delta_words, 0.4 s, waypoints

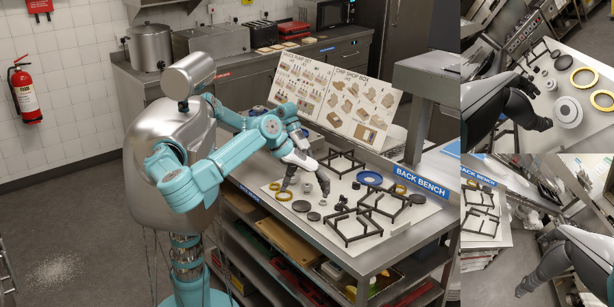R 174 687 1048, 0 100 0, 98 0 -21, 96, tips 15 -12 123, 21 106 124, 4 106 125. L 243 902 1581, -1 100 1, -59 -1 81, 58, tips 15 -10 125, 21 -83 125, 4 -83 125. Base. Camera 1006, -2 47 88, 100 5 0

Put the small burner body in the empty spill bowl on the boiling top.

R tipaway 0 L right 18 down 23 near 75 tipnear 1 cw 13 open 1t501500500i500499500m500500500 B500500500
